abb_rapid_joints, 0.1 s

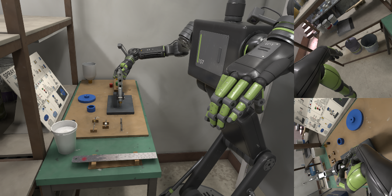R joints 131 124 -135 91 -47 67 -140, 315 -455 173, 27 96 -1, 67 -20 -71, 7, tips 18 31 107, 18 61 108, 6 45 69, -10 42 62, -22 40 56. L joints 53 111 -30 130 98 -67 30, 331 385 352, 0 0 -100, -100 0 0, 96, tips 15 12 123, 21 -106 124, 4 -106 125, -13 -107 122, -28 -104 102. Torso joints 453. Base. Camera 637 653 534, -37 -84 -40, -92 39 4
T_ROB_R: MoveAbsJ [131.1,124.0,-135.5,90.6,-46.6,67.4,-140.0], vmax, fine, tool0;
T_ROB_R: g_MoveTo 6.7;
T_ROB_R: Set_thumb [18.1,31.2,107.3];
T_ROB_R: Set_index [18.2,61.3,108.2];
T_ROB_R: Set_middle [6.4,44.5,69.5];
T_ROB_R: Set_ring [-9.9,42.3,61.6];
T_ROB_R: Set_little [-21.6,40.4,55.9];
T_ROB_L: MoveAbsJ [53.2,111.2,-30.5,130.0,98.1,-67.3,29.9], vmax, fine, tool0;
T_ROB_L: g_MoveTo 96.0;
T_ROB_L: Set_thumb [15.0,12.0,123.1];
T_ROB_L: Set_index [21.1,-105.6,124.2];
T_ROB_L: Set_middle [3.9,-106.2,125.3];
T_ROB_L: Set_ring [-12.6,-106.9,121.5];
T_ROB_L: Set_little [-28.1,-104.4,102.2];
Set_torso [453.0];
Set_base [0.0,0.0,0.0];

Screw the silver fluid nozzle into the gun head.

T_ROB_R: MoveAbsJ [131.2,123.8,-135.6,90.6,-46.5,67.3,-139.9], vmax, fine, tool0;
T_ROB_R: g_MoveTo 11.0;
T_ROB_R: Set_thumb [20.1,28.2,107.3];
T_ROB_R: Set_index [17.2,65.3,108.2];
T_ROB_R: Set_middle [6.4,44.5,68.7];
T_ROB_R: Set_ring [-9.9,42.2,61.7];
T_ROB_R: Set_little [-20.9,40.5,55.1];
Set_base [0.0,-0.1,0.0];
